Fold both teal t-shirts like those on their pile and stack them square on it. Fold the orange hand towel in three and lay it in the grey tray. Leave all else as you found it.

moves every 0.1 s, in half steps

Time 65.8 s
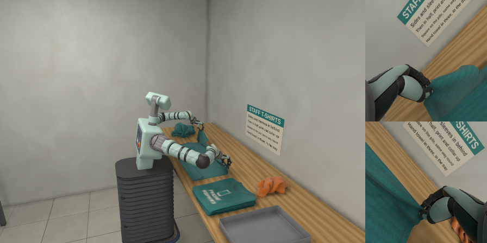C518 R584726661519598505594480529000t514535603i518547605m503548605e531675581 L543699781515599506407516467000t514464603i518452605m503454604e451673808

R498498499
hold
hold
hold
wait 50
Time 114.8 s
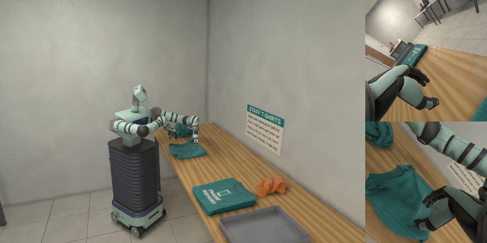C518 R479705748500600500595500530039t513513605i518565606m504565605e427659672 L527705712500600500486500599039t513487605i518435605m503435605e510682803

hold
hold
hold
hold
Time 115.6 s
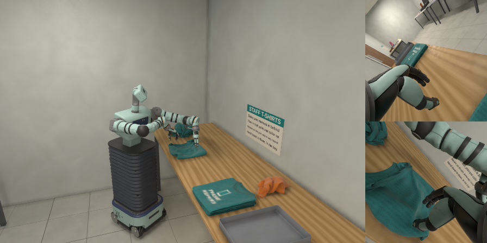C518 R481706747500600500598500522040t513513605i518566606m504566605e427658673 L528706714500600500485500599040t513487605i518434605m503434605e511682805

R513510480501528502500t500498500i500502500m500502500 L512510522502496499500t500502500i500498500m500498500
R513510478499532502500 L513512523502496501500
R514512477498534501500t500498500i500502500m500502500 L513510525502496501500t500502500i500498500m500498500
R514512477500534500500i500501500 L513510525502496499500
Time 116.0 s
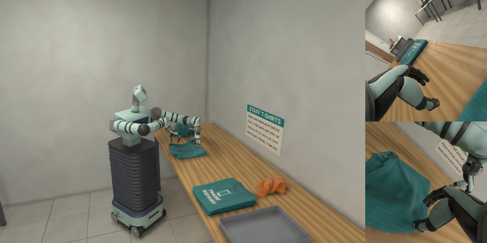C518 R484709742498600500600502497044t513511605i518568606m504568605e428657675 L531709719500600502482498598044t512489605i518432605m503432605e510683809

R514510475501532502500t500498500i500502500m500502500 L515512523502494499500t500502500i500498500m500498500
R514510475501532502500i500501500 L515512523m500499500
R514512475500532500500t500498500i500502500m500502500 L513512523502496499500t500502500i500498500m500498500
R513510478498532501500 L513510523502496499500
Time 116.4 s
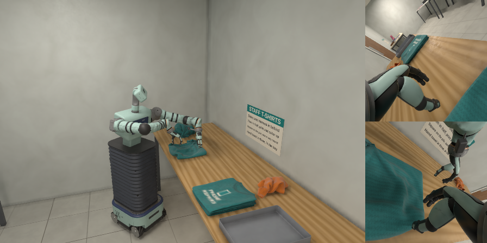C518 R488712737497600501597503476047t513509605i518569606m504569605e429656677 L535712724500600503479497598047t512490605i518431605m503431605e510684814

R513510478499532502500t500498500i500502500m500502500 L513510523502496501500t500502500i500498500m500498500
R514510477501532502500 L513510523502494501500
R514512475502532499500t500498500m500502500 L515510523t500502500i500498500
R514512475500532500500i500501500 L515512525502496499500i500499500m500499500
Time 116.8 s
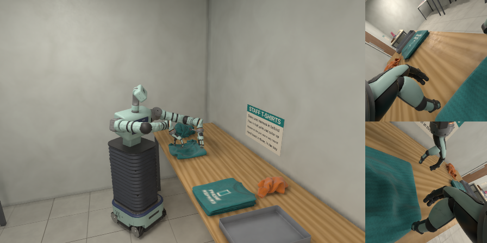C518 R492716731496600502586505449051t512507605i518571606m504571605e431655681 L539715730499600504476496597051t512492605i518429605m503429605e510685817

R514512477501534502500t500498500i500502500 L513512525502496499500t500502500i500498500m500498500
R513512478501532502500m500501500 L513510523502496499500i500499500
R512510476500532500500t500498500m500502500 L515510523502494499500t500502500i500498500m500498500
R514510475500532500500 L515510523502494501500i500499500
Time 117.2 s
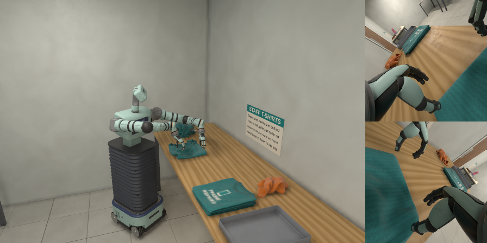C518 R496719726495600504570506429054t512506605i518573606m504573605e433655684 L543719735498600505472494596054t512494605i518427606m503427605e509685821

R514510477502532499500i500501500 L513512523502496501500i500499500
R510506483502524499500 L509508518502498499500
R505504488500514500500 L505502511
R500500494500508500500 L500498506
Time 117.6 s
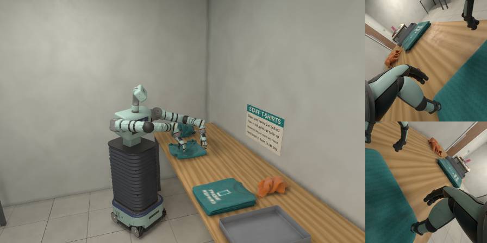C518 R498721722496600506558507419056t512505605i518573606m504574605e435656687 L545721739498600506471493595055t512494605i518427606m503427605e508686824

hold
hold
hold
R496506501 L498506501500498500500
R496516501 L497516503
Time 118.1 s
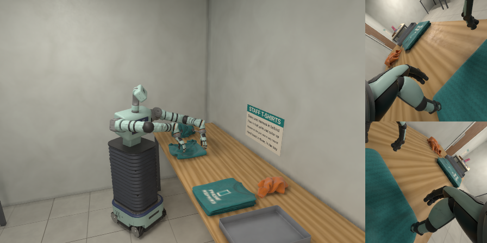C518 R498722722496600506558507419056t512505605i518573606m504574605e435657688 L545722739498600506470493595055t512494605i518427606m503427605e508686824

R498526501499502498500 L495524505
R498532499499504498500 L495532505
R496536499500504500500 L495536504
R496536499 L496536501502498499500
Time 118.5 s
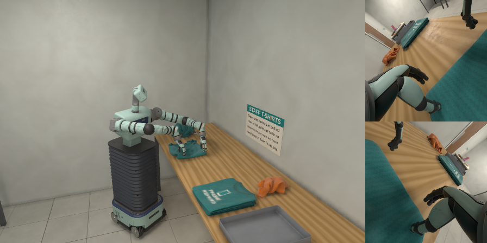C518 R498729722496600506556507417056t512505605i518573606m504574605e435661689 L544729740498600506470493595055t512494605i518427606m503427605e507690825

R498536499 L496538501
R498536499 L498536501
R496528501 L498526501
R496516501 L496516501
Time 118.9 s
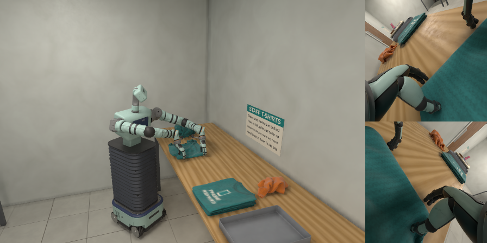C518 R498737722496600506556507417056t513505605i518573606m504574605e436667690 L545737740498600507469492595055t512495605i518427606m503427605e506693824

R498506501
Lt501501500
hold
Rt501500500
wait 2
Rt502501500
L498498501
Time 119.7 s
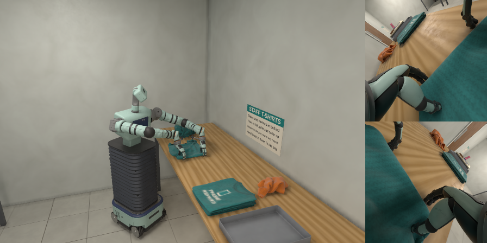C518 R498738723496600506556507417056t512505604i518573606m504574605e436668690 L544738740498600507469492595056t512495605i518427606m503427605e505694824

R496500499 L498500501
Lt501501500
R498502501 L498502499
R498502501t501502500i500499500m500498500 Lt501499500i500501500m500502500
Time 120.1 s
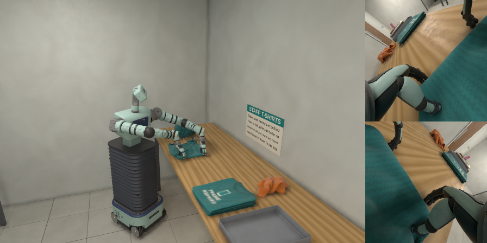C518 R498738723496600506556507417056t512504604i518573606m504574605e436668690 L544739740498600507469492595056t513495604i518427606m503427605e505694824

Rt501503500m500499500 L496500501t500496500i500502500
R496502501t501510500i499495500m500497500 L497502503t500499500i500501500m500501500
Rt500504500i500498500m500496500 Lt500498500
R496500501t501505500m500498500 L499502502t501491500i500505500m500503500
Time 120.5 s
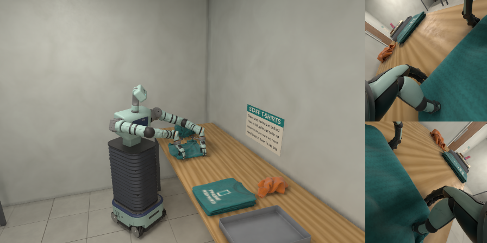C518 R498738723496600506556508417051t512507604i518570606m504570605e436668690 L544739741498600508469492595053t512494604i518428606m503428605e505694824

R496500501t501512499i500494499m500496499 L497502503t501496500i500503500m500504500
R496502501t501504500i500497500m500496500 L497500503t501495500i500504500m500505500
R496502501t500506500i500495500m500495500 L499502502t501495500i500505500m500505500
R496500501t501506500i500497500m500499500 L499502502t501495500m500505500
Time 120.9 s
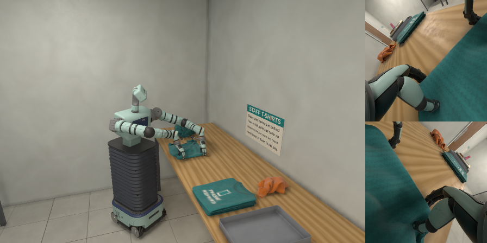C518 R497738724496600506556508417043t512510604i518566605m504566605e436668690 L544739742498600508469492595044t512491604i518434606m503434605e505694825

Rt501516498i500490498m500496499 L497502503i500505500m500505500
R498502501t502525495i499485497m500493498 Lt500495500i500505500m500505500
R498502501t502526494i499485497m500492498 L497504503i500505500m500504500
Rt502521495i500488498m500492499 Lt501493500i500505500m500505500
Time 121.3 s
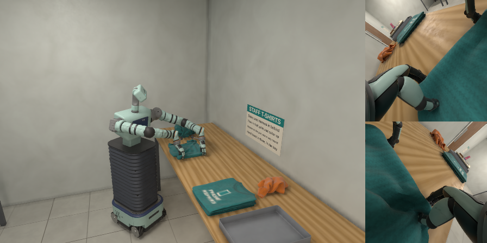C518 R497739724496600506556507417012t513531601i517552603m504559603e436668691 L544739742498600508469492595037t512488604i518439606m503439605e505694826

R496500501t502514496i500490498m500493499 Lt501495500i500502499m500501500
R496500501t501511497i500491498m500493500 L497504503t501488499i500508498m500504499
R496502501t501511496i499490497m500494499 Lt502478496i499514496m500506498
R496502501t501512495i499489496m500495499 L497504503t503474494i499516496m500508498
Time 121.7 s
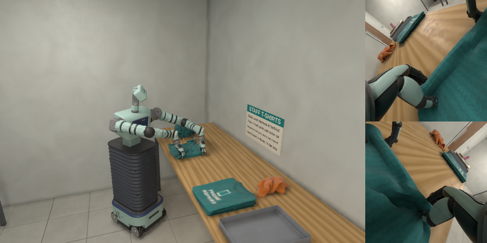C518 R497738724496600506556507417005t514534601i517551604m504552603e436668691 L544739743498600508469492595022t512480604i517448603m503444604e505694826

R496502501t501513495i500488496m500495499 L497504503t503476493i499513496m500508498
R497502503i500487496m500495499 Lt502482494i500510497m500507498
L498502501t501486495i500510497m500506499
R495502504t501514494i499486495m500495498 L497502503
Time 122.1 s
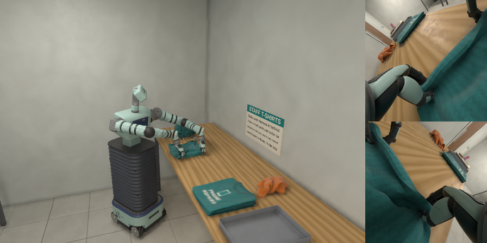C518 R497738725497600506556507417004t514534601i518551604m504551604e436668691 L544739743498600507469492595007t513470602i517452603m503450603e505694827

Rt501515494m500494498 L497504503t501485495i500511496m501505499
R495502504 L497504505i500512496m501506499
R495502504 Lt502484494
R495502504i500485495 L497504505i499513496m500507498
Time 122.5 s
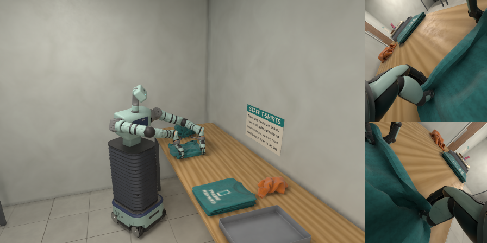C518 R496738725497600506556507417004t514534602i517551604m503551604e436667691 L543739743498600507469493595005t514470602i518453604m504451604e505694827

Lt501483494i498513495m500507497
Rt501516493 L497504503i498514495m500507497
Rt501516493i498485494m500494498 Lt501482493m500507497
Lt502481493i500515494m500508497
